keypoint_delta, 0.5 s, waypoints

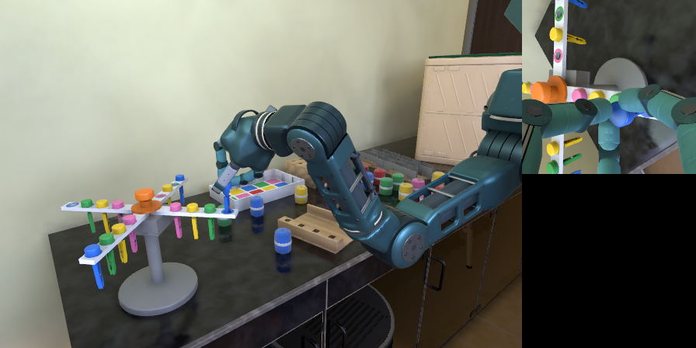R -78 209 602, -49 71 50, 50 70 -51, 12, tips 0 -6 146, 16 9 151, -16 9 151. Base. Camera 475, -1 32 95, 100 4 0

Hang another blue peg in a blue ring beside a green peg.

R500542500505509494493493506t500500500i484491491m516491491 B500500500
